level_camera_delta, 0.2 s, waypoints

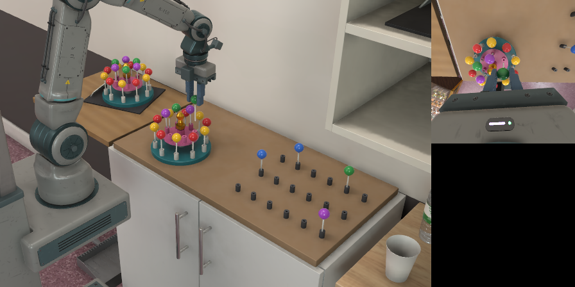R -51 778 1480, -2 100 2, 79 3 -61, 26. Base. Camera 976, 1 53 85, 100 -1 0

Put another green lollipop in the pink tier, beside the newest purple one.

R499508499500500500495 B500500500
